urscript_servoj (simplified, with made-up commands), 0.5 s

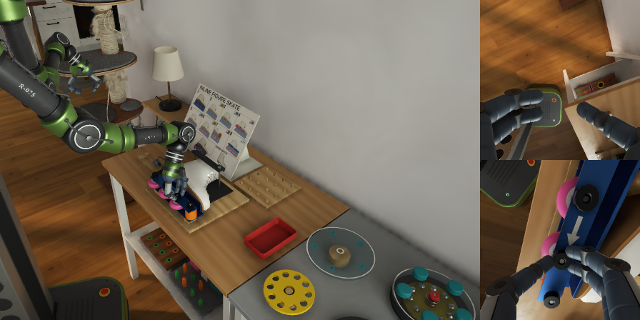R joints -27 25 50 -13 -109 -22, 505 -31 103, 5 4 -100, 67 74 6, 15, tips 0 -16 144, 12 16 146, -12 16 146. L joints 82 2 106 41 -101 104, 204 601 249, 0 0 -100, 100 -7 0, 38, tips 0 28 129, 12 -27 131, -12 -27 130. Torso joints 837. Base. Camera 406 -1079 960, 25 79 -56, 96 -28 3
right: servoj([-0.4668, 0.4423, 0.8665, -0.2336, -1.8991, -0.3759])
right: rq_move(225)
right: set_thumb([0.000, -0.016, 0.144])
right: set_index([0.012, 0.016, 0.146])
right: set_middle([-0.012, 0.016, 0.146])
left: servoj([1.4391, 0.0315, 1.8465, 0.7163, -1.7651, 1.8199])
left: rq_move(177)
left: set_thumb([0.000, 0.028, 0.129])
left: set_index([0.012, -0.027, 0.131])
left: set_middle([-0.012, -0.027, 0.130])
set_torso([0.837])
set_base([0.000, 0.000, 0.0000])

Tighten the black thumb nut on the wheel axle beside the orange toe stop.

right: servoj([-0.3350, 0.4028, 0.9283, 0.4439, -1.7996, 0.7750])
right: rq_move(255)
right: set_thumb([0.000, 0.011, 0.129])
right: set_index([0.012, -0.007, 0.135])
right: set_middle([-0.012, -0.007, 0.135])
left: servoj([1.4389, 0.0301, 1.8492, 0.7161, -1.7656, 1.8206])
set_base([0.000, 0.000, 0.0002])
